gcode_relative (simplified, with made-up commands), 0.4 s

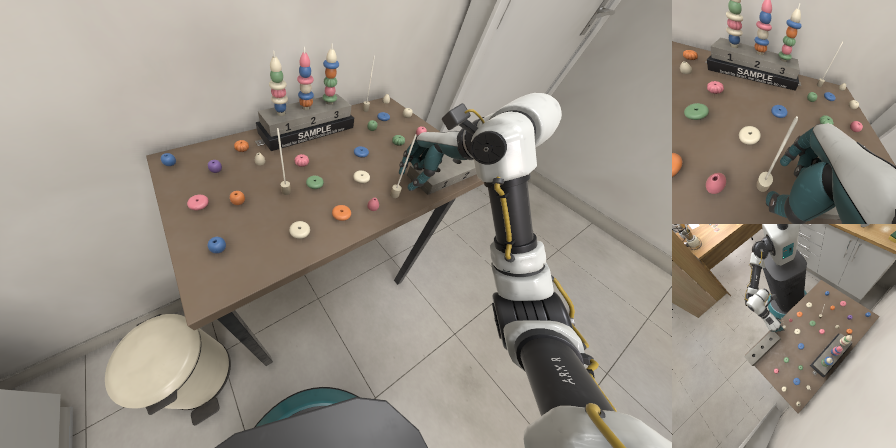R 568 -301 57, 0 33 -94, 100 -1 0, 22, tips 15 21 125, 15 73 126, 6 44 75, -10 40 66, -21 39 60. Base. Head -14 37. Camera 206 -25 409, 59 -19 -79, -24 -97 6

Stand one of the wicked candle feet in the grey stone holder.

G91 G1 X1.4 Y11.6 Z-22.8 A0.0 B0.0 C0.0 S15.7
M100 (thumb) 0.2 6.1 -1.4
M100 (index) 0.7 -6.3 -1.0
M100 (middle) 0.0 0.0 -1.1
M100 (ring) 0.0 0.0 -1.2
